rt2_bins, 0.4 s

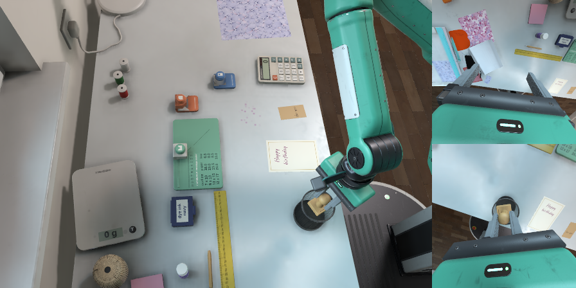R 399 -24 898, 15 9 -98, 50 -87 0, 24. L 637 273 1059, 0 0 -100, 0 -100 0, 110. Camera 687 216 1694, -5 -44 -90, -100 6 3

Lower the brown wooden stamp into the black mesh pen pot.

0 128 126 79 128 128 128 222 128 128 128 128 128 128 0
